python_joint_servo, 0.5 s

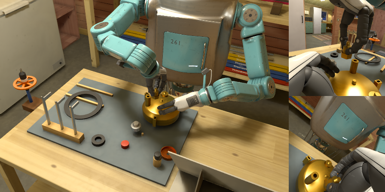R joints 93 12 -74 66 116 -109 -97, 460 -56 159, 1 0 -100, -93 36 0, 13, tips 15 32 124, 22 59 125, 4 60 125. L joints 37 24 -33 109 71 -64 26, 443 -6 88, -35 -66 -66, -84 53 -8, 66, tips 15 -6 124, 21 -87 126, 4 -87 125. Torso joints 287. Base. Camera 1243 112 792, -75 -20 -64, -27 96 1
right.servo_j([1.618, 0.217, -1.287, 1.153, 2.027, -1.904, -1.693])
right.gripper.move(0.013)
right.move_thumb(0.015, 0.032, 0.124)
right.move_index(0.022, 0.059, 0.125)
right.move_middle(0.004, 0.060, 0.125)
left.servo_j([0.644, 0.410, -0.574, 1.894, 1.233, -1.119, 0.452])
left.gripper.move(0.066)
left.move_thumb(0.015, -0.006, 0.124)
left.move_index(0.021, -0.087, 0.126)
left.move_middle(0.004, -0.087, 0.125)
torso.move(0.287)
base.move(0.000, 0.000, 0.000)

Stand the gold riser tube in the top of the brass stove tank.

right.servo_j([1.697, 0.157, -1.555, 1.253, 2.146, -1.852, -1.954])
right.gripper.move(0.000)
right.move_thumb(0.017, 0.046, 0.119)
right.move_index(0.021, 0.049, 0.121)
right.move_middle(0.005, 0.054, 0.122)
left.servo_j([0.632, 0.411, -0.578, 1.889, 1.228, -1.110, 0.429])
left.gripper.move(0.063)
left.move_thumb(0.004, -0.008, 0.123)
left.move_middle(0.004, -0.085, 0.125)
